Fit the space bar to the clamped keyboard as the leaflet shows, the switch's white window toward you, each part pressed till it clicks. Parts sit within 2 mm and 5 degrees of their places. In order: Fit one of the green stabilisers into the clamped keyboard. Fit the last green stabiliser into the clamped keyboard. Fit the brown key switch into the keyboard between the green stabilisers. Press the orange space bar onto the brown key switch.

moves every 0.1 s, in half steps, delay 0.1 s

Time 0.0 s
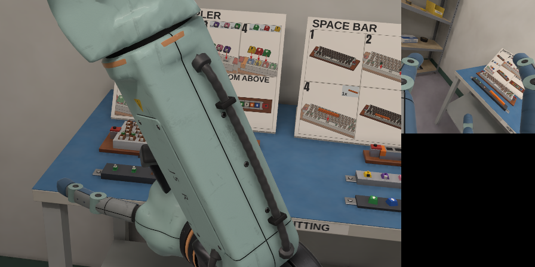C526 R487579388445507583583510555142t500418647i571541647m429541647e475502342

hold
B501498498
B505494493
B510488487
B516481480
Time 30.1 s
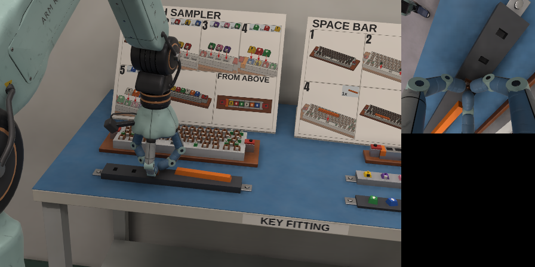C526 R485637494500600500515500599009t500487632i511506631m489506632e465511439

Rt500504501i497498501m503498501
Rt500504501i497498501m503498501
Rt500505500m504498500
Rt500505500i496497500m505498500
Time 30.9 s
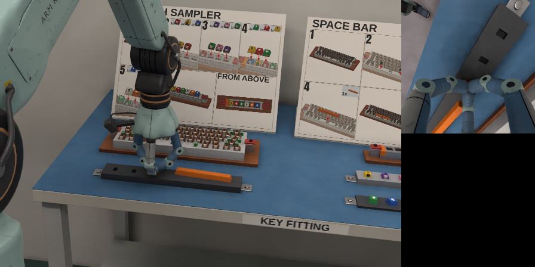C526 R485637494500600500515500599000t500492633i507504633m493504633e465510439

Rt500505497i494497496m506497496
R500498500t500505498i494497497
R500494500
R500488500t500505497i494496496m507496496
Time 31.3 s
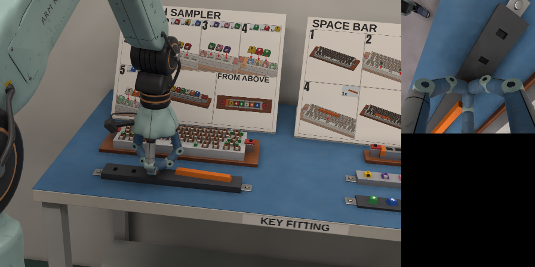C526 R485637494500600500515500599000t500493633i507504633m493504633e465511439

R500482500t500505496i493496495m508495495
R501480504t500506496m508495494
R503480514
R504480529
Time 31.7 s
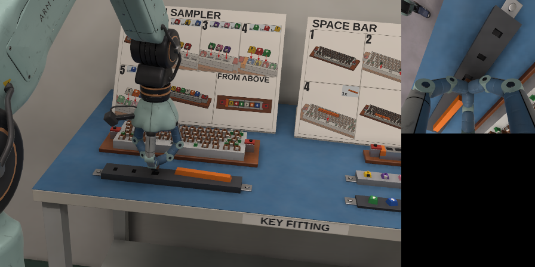C526 R485633495500600500515500599000t500493633i507504633m493504633e465509438

R506480543i492495494
R508484554
R509488567m509495494
R509492569
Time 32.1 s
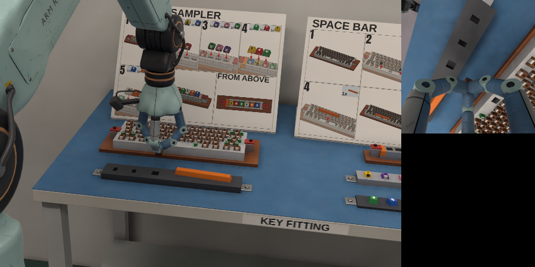C526 R486629505500600500515500599000t500493633i507504633m493504633e465512440

R510496561i492495493m509495493
R507500550t500507495i491495493m510495492
R505504540
R503506527
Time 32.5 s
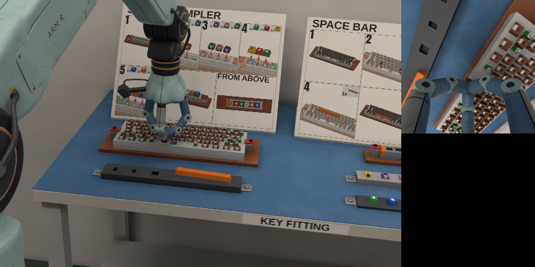C526 R488628517500600500515500599000t500493633i507504633m493504634e466521446

R502508513500498500500
R500506506
hold
hold
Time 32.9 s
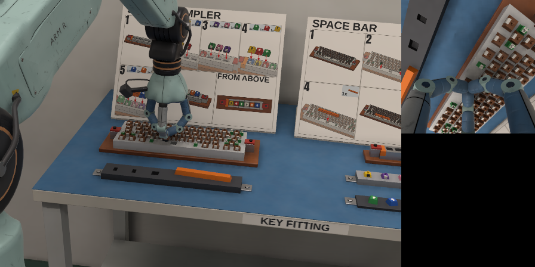C526 R489629520500600499514501599000t500493633i507504633m493504634e466526448

Ri491494492
Ri490494492m511494491
R506500500
R515500501
R518500502
R518502502
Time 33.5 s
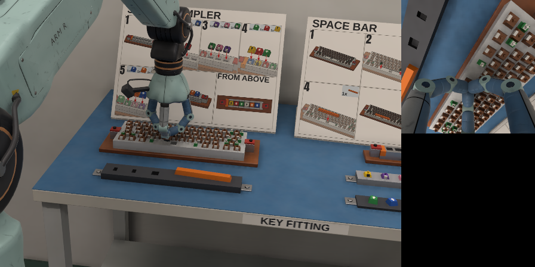C526 R490629520500600500514500599000t500493633i507504633m493504634e467527448

R515506501
R508508501
R504508501
R500506500
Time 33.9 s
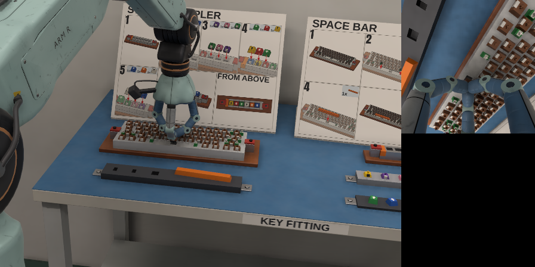C526 R493630521500600500514500599000t500493633i507504633m493504634e468528448

R500506500
R500504500
R500506500
R500506500
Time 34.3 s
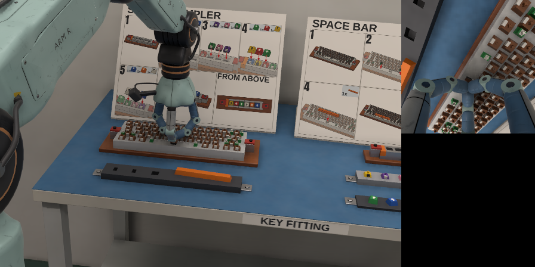C526 R493632521500600500514500599000t500493633i507504633m493504634e469529448

R500506500
hold
hold
R500504500
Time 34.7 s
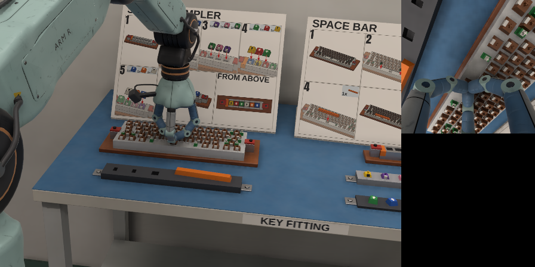C526 R493632521500600500514500599000t500493633i507504633m493504634e469530449

R501508498
R501510498
R503512499
hold
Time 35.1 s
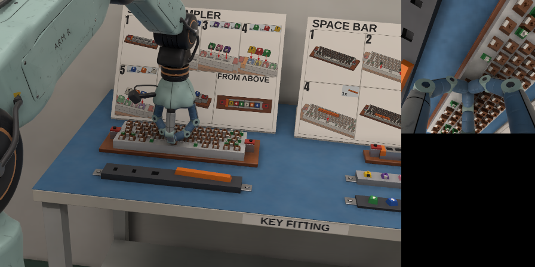C526 R493633521500600500514500599000t500493633i507504633m493504633e469530449

R503510499500502500500
hold
hold
R503506499t500504498i495497496m506497496
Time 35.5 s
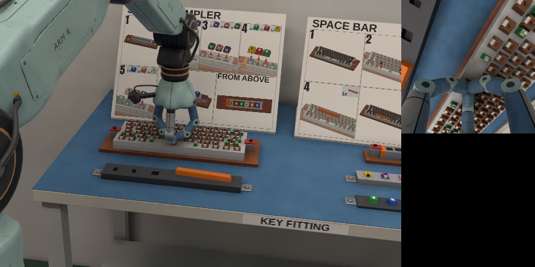C526 R493633521500600500515500599000t500493633i507504633m493504633e469530449

R503502499t500500499i499500500m501500500
R503492499t500498500i502501500m498501500
R504480495t500499500i501500500m499500500
R512474479t500497500i502501500m497501500
R523478461500502500500t500486500i512507500m488507500
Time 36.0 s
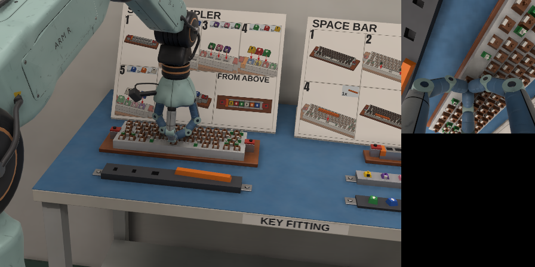C526 R494631520500600500515500599002t500491633i508504633m492504633e469528448

R535486445500504500500t500478500i518511499m482511499
R544494433500506500500
R544500431t500491500
R544506433498504499500i504502500
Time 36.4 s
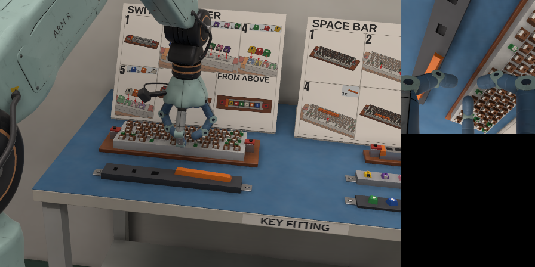C526 R501628509500600501517499598037t500472634i523513632m478513633e472518442

R536510443498506499500
R527514455500506500500t500500499
R517516470500504500500
R513514483498504499500
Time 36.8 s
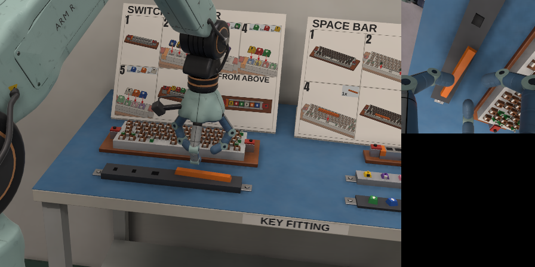C526 R508630496500600501521499598045t500469633i526515632m474515632e476513437

R505510493
hold
hold
hold
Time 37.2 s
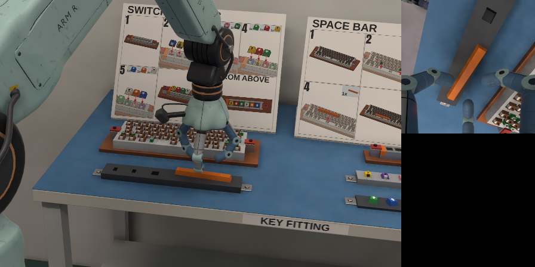C526 R510632494501600500523500597045t500469633i526515632m474515632e477513437

R501512503t500503500i496498500m504498500
R501524503499500502500
R501526503t500502500i499500500m501499500
R502520501t500503499i498499499m502498499
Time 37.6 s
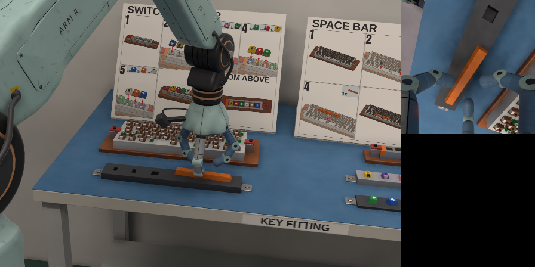C526 R510635494500600499523501597039t500472633i523513632m477514632e478516438

R500516500t500499500i500500501m500499500
R500510500t500502499i497498499m503498499
R500506500i496498499m504498499
Rt500503499
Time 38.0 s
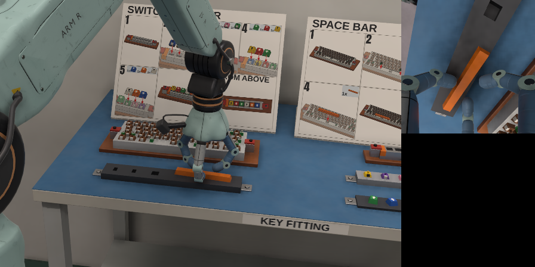C526 R510638495500600500523500597036t500473632i522513632m478512632e478518439

Rt500500501i501501501m499501501
Rt500504501i497498501m503498501
hold
Rt500505500
Rt500504500i496498500m504498500
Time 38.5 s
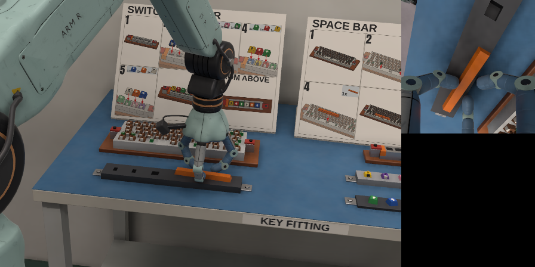C526 R510638494500600500523500597028t500477632i519511632m482510632e478518439

Rt500504500i496498500m504498500
Rt500503500i496498500m504498500
Rt500499500i496497500m504497500
Ri496497500m504497500
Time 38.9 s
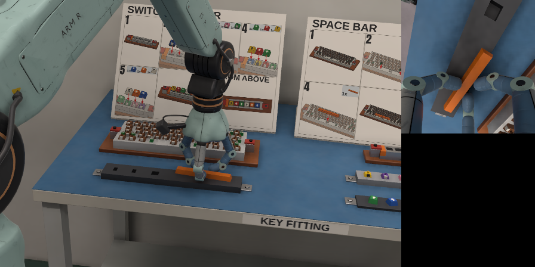C526 R510638494500600500523500597020t500481633i515509633m485509633e478518439

Ri496497500m505497500
Ri495497500m505497500
Ri495497499m505496499
R500500500i495496499m505496499
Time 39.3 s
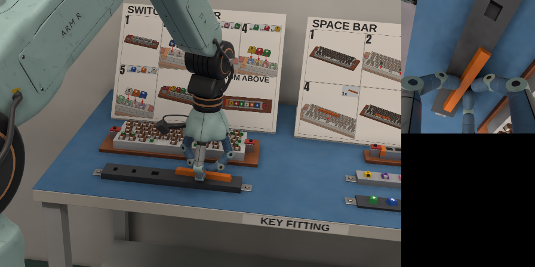C526 R510638495500600500523500597015t500479633i511507633m490507634e478518439

R500496500i495496499m505496499
R500492500i495496499m505496498
R500486500t500505498i498498497m503497496
R499480502t500506497i497497495m503497495
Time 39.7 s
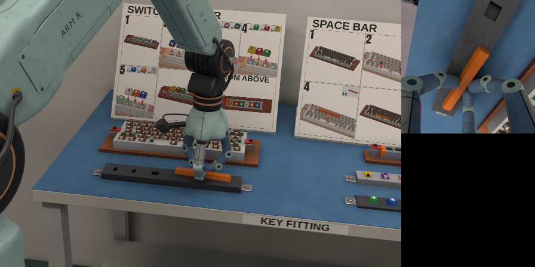C526 R510637494500600500523500597010t500478634i507505634m493505634e478517439

R493478512500498500500i497497496
R485478524500496500500i497497497
R477478539m503497497
R471480551500498500500
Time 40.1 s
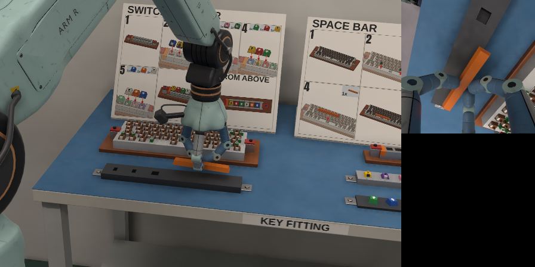C526 R508633497500600500521500598010t500478634i507505632m493505633e477516438

R461484565500496500500
R456486573500496500500
R459490572500496500500
R465496560502496501500
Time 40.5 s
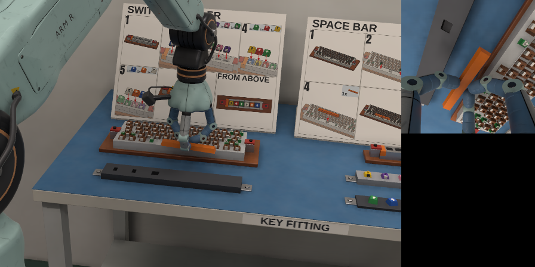C526 R500629511500600499519501598010t500478633i507505632m493505633e472521443

R473500545502496501500
R479504535500496500500
R487506523
R493508512502498501500
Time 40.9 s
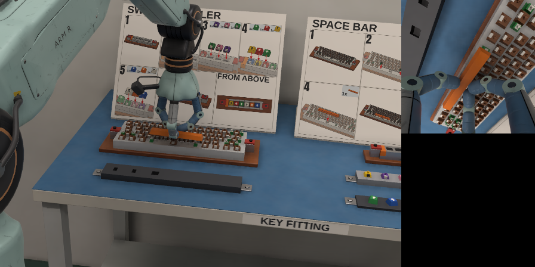C526 R494628521500600499516501599010t500478633i507505632m493505633e469529448

hold
hold
hold
R498502499499496497500
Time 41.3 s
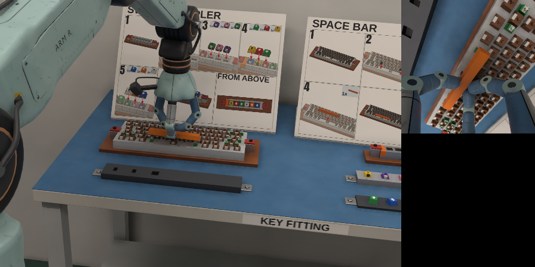C526 R493629523500600500515500599010t500478633i507505632m493505633e469530449

R498504499496494494500
R498506499
R500508500
R500506500
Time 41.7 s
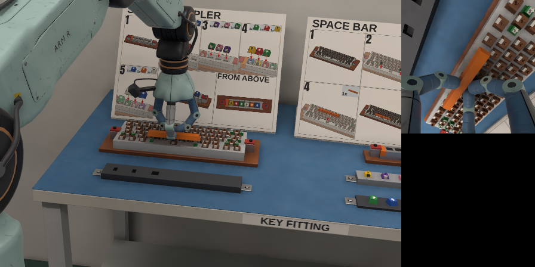C526 R493630523502600498512502599010t500478633i507505632m493505633e468531449

R500506500
R500506500
R500504500
R500504500
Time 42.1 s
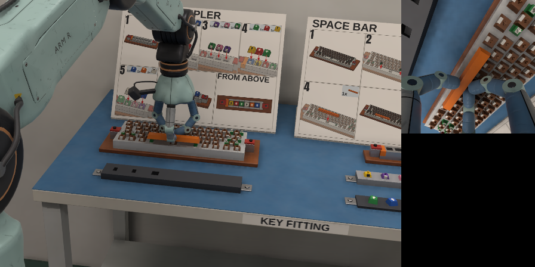C526 R493632523502600498513502599010t500478633i507505632m493505633e468532450

R500506500
R500508500
R500508500
hold
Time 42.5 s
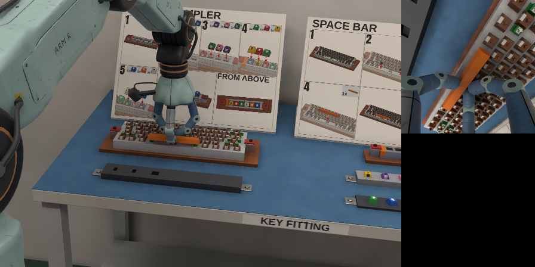C526 R493632523502600498513502599010t500478633i506505632m493505632e468533450

hold
R500502500t500502499i499498499m502498499
R500496500t500500501i499500500m501500500
R500488500t500498500i502501500m498501500
R500482500t500499500i501500500m499500500
R500480500496492492500t500496499i507504500m493504500
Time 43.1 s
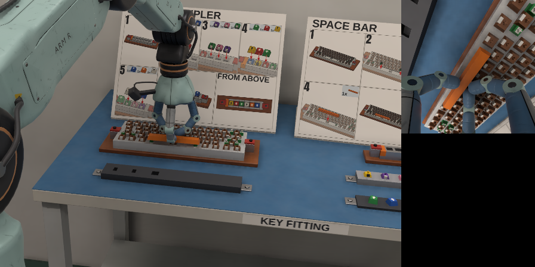C526 R493631523502600498513502599011t500478634i507506632m493506633e468532450

R498480499491484484500t500488501i519510500m481510500
R496474501487476476500t500484509i528515513m472515513
R495468496486468469500t500471513i527515513m473515513
R495464490481458463500t500481510i522512511m479512510
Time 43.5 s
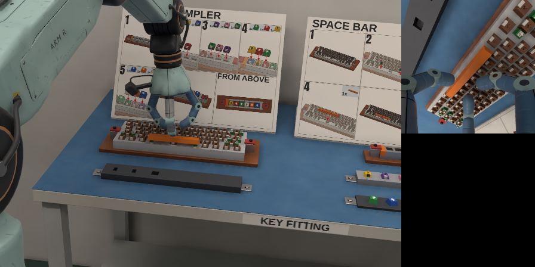C526 R493626523513599493502507600043t500467636i523514636m476514636e464530450

R493460485479450458500t500491504m488507503
R492460480481446459500m494503501
R491462473480442463500
R492464465481440465500t500498500
